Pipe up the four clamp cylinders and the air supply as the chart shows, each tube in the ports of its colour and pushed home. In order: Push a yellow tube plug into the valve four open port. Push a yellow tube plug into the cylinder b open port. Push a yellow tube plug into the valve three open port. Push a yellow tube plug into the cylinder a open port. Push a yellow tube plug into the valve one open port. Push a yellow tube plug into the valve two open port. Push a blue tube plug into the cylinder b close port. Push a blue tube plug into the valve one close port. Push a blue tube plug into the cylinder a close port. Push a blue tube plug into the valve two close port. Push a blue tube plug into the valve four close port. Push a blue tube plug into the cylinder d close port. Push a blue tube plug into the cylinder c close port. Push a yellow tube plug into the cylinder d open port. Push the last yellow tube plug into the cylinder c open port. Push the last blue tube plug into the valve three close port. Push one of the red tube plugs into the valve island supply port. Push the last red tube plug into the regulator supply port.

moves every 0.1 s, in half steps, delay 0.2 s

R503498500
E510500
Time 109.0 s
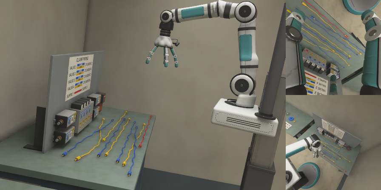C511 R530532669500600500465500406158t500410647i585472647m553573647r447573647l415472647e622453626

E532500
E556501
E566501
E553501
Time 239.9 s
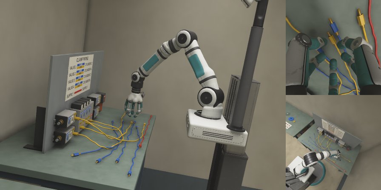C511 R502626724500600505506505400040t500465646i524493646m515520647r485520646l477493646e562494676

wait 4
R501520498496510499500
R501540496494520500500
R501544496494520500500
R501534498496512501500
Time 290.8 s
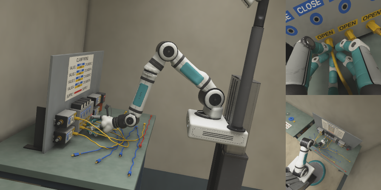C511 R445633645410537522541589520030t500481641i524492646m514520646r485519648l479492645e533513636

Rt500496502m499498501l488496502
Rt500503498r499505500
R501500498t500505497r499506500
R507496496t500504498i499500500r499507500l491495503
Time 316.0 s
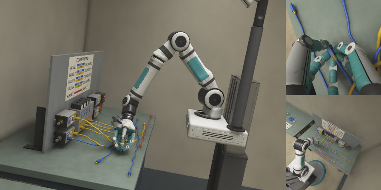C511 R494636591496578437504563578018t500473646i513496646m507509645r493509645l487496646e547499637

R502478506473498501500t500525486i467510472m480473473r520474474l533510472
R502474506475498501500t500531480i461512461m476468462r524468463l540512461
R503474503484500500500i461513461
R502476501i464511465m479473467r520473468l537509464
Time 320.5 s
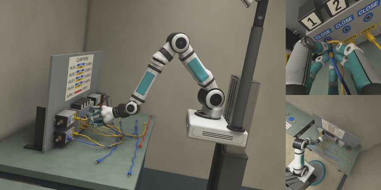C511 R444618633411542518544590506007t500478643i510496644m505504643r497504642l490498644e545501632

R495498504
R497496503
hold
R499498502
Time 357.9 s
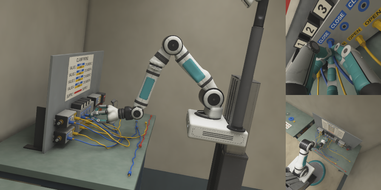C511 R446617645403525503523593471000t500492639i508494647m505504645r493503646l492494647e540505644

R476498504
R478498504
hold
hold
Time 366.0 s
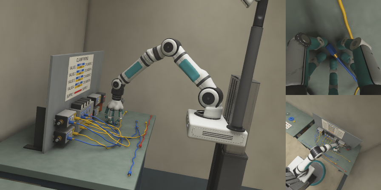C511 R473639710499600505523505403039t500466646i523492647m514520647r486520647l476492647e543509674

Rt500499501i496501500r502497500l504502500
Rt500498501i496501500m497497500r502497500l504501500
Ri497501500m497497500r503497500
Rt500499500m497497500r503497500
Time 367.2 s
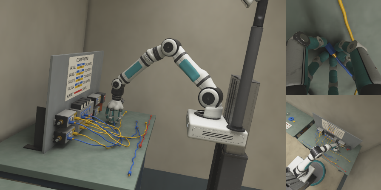C511 R473639710499600505523505403025t500467645i517494647m509510647r491511647l483494647e543509674

R505498496526500505500i495502500l506502500
R504496493540500510500t500496500
R504494491542500511500i495502500l506502499
R502494491540500510500t500506498i495502496m496496497r505495496l506502496
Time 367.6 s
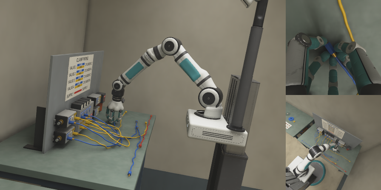C511 R474639710495597522523523405028t500464647i515495647m510511647r491511648l486495648e544506669

R502494493540500510500t500512497i488504492m492490493r509489492l512504492
R502492493540500510500t500515495i482505488m488485489r513484488l518506488
R504490493542500509500t500511496m488486489l518506488
R501492496531500508500t500507497i481507488m488487490r512486489l519507488
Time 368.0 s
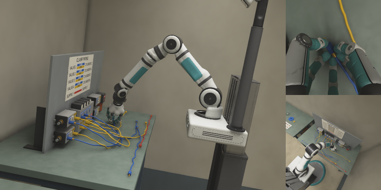C511 R474637709489586549520551416017t500474644i514495646m509508645r492508645l488495647e543504661

hold
R501496502505500503500
hold
hold
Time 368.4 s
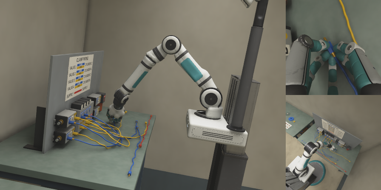C511 R473636708485578561518563424015t500474644i513495646m508507645r493506645l488495647e541505658

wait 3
R505500503
hold
R502498501
hold
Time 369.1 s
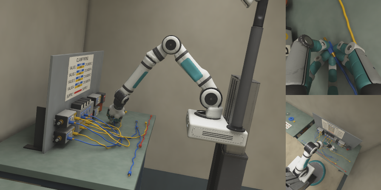C511 R474636708485578561518563425015t500474644i513495646m508507645r493506645l488495647e541505658

hold
R502490499513500503500t500511495i477509485m485484487r515483486l523509484
R503482497524500504500t500521488i465512471m478475473r522474472l535513470
R503476495522500504500t500527483i459514460m474469462r526469461l541515459
R501474498514500505500r526469461
R502478499m478473466r522471464l538512462
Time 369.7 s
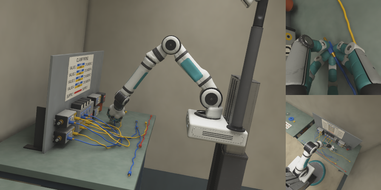C511 R474634708484570569517571432011t500475644i512496646m507504644r494504644l490496646e541505655

R502482501m478472465
Rr523471463
hold
hold
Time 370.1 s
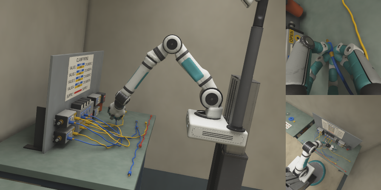C511 R474629708483567572516574435006t500478642i510497645m504503643r496504644l491497645e542503654

Ri462513462l538514460
R502494499
R505472496494496500500
R508448490484490502500
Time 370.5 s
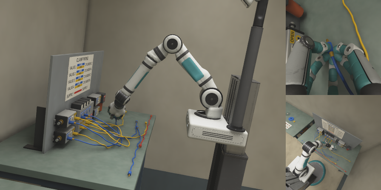C511 R474629708483567572516574435006t500478642i510496645m504503643r496504643l491496645e542503654

R510438476472478504500
R510442462461466502500
R505452459464462504500
R500468463471464508500
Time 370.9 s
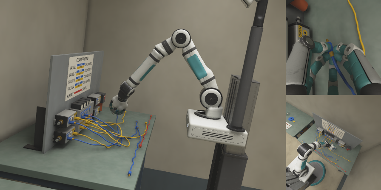C511 R475617701470581551528559424006t500478642i510496645m504503643r496504643l491496645e557491654

R500480463475466509500
R500482461479464514500
R496482454482456524500
R496486447485454527500
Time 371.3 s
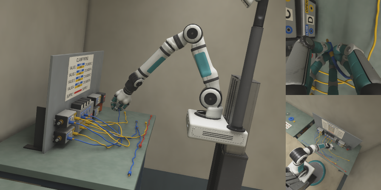C511 R474612691452583527544550425006t500478642i510496645m504503643r496504643l491496645e569485655

R496494455492464523500
R494500469499476519500
R492502477503482518500
R494502477503482518500
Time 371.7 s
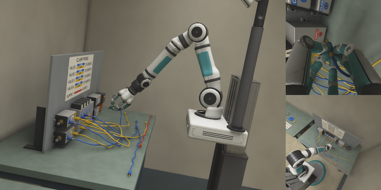C511 R472611683436576511553554434006t500478642i510496645m504503643r496504643l491496645e573484655

R493502473503480518500
R484504463509474525500
R471512456517472533500
R457522458526474536500
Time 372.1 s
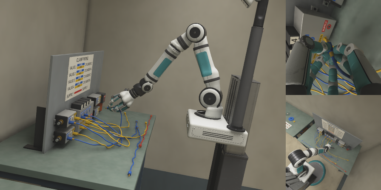C511 R468611676424565502553564445006t500478642i510496645m504503643r496504643l491496645e569485656

R447530465532478535500
R449532479525486524500
R458526491511492511500
R477514498
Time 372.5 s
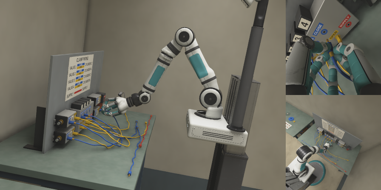C511 R456617669411546500543585469006t500478642i510496645m504503643r496504643l491496645e553495658

R494504500
R502498499501500502500
hold
hold
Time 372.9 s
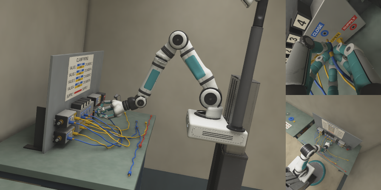C511 R454619669410545500543585470006t500478642i510496645m504503643r496504643l491496645e550497658

hold
R488496503
R477496506500502500500
R477496506
R486498504
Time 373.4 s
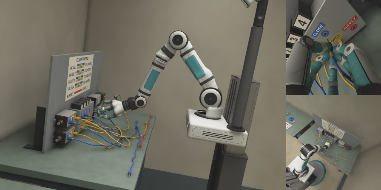C511 R452618669410544500542586470006t500478642i510496645m504503643r496504643l491496645e549498658

R492498502
R496500501
R494498502
R494498502
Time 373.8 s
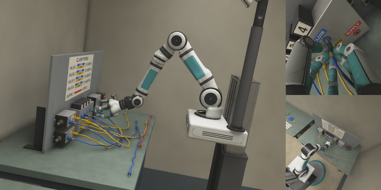C511 R449618669410545501542585470006t500478642i510496645m504503643r496504643l491496645e548499658

R496498501
hold
hold
R495496504
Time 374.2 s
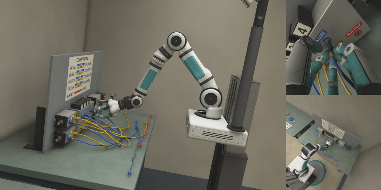C511 R448618669410544501542585470006t500478642i510496645m504503643r496504643l491496645e548499658

R489496505
R486496504
R486498504
R483496505
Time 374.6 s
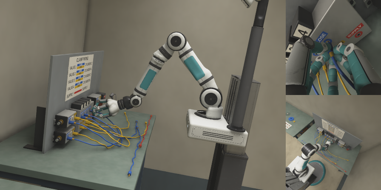C511 R447618670411545501542585470006t500478642i510497645m504504643r496504644l491496645e547499658

R481496505
R476496504t500522486l538513461
R478498504
hold
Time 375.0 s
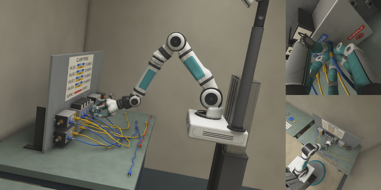C511 R445618670411545501542585470006t500479642i510497645m504504643r496504644l491497645e547500659

hold
R485498504t500517490i469510473m482477475r519476474l531511472
R486498504t500506497i488504493m493491493r507491493l512504493
R490498503t500499500i499500500m500499500r501500500l501500500
R494498502i500500499m500500499r500500499l500500499
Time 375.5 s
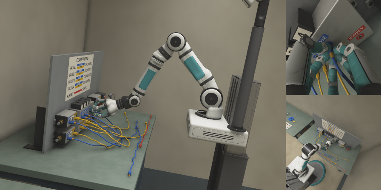C511 R445618670410545501542585470007t500479642i510497645m504504643r496504644l491497645e546500658

Rt500498501i499500499m500499499l501500499
Rt500498500i499500498m499499498r501499498l501501498
Rt500497501i500500499m501501499r500501499l499500499
R502498501t500489502i506498499m505507500r496507500l493498499
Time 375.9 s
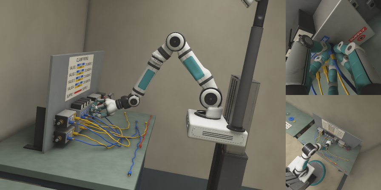C511 R444618670410544501542586470011t500477642i514495647m506506644r494507645l488495647e546500658

Rt500484504i511497500m508512502r493512501l489497500
Rt500481505i513496501m509515503r491514502l486496501
Rt500480505m507512503r492512502l489497501
R503492503t500480505m505508501
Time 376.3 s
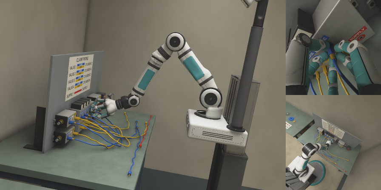C511 R445619670411545501542585470032t500470643i523493646m513516645r488516645l478492646e546500658

R507488502t500480505i503499500r497504501
R515486502t500481505m501502500
R523484502t500484504l499500500
R532476502
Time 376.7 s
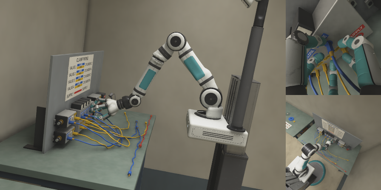C511 R447617670410544501542586470052t500457646i528491647m518524646r483524647l472491647e548499658

R538464502t500499501
R541450505t500511499
R544442509499500498500t500515498
R559446511496506495500t500513498
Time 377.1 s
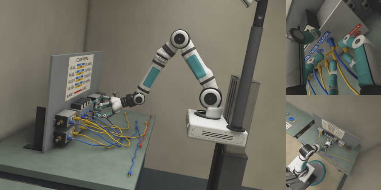C511 R453612670410544501542585470059t500448649i529491647m518524646r482524647l471491647e557492657

R578454514493512489500
R592466525488524480500t500504499
R598476540484534471500t500503500
R599488550478544465500t500503500
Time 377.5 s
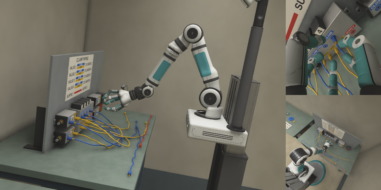C511 R467601673413550505545582464049t500462647i529491647m518524646r482524647l471491647e576483653

R596498557473550462500t500503500
R593510560468556459500t500503500
R588520565465562456500t500503500
R582534567464564452500t500503500
